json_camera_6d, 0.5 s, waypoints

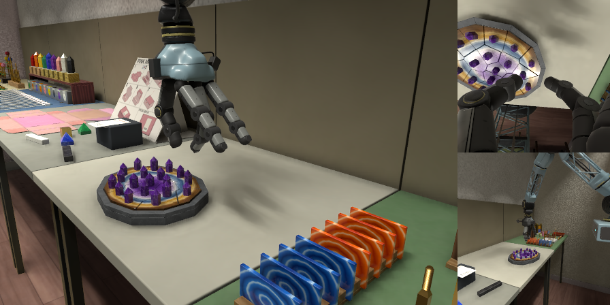R -83 -27 693, 3 96 27, 73 16 -67, 35, tips 0 -31 176, 30 125 157, 0 28 178, -30 124 158. Base. Camera 1171, 1 -96 -29
{"arm": {"position": [-0.083, -0.027, 0.693], "rotation": [0.686, -0.216, 0.695, 0.727, 0.158, -0.669], "gripper": 0.035, "thumb": [0.000, -0.031, 0.176], "index": [0.030, 0.125, 0.157], "middle": [0.000, 0.028, 0.178], "ring": [-0.030, 0.124, 0.158]}, "base": [0.000, 0.000, 0.000]}

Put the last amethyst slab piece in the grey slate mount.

{"arm": {"position": [-0.082, -0.068, 0.681], "rotation": [0.686, -0.208, 0.698, 0.727, 0.159, -0.667], "gripper": 0.035, "thumb": [0.000, -0.031, 0.176], "index": [0.030, 0.125, 0.157], "middle": [0.000, 0.028, 0.178], "ring": [-0.030, 0.124, 0.158]}, "base": [0.000, 0.000, 0.000]}
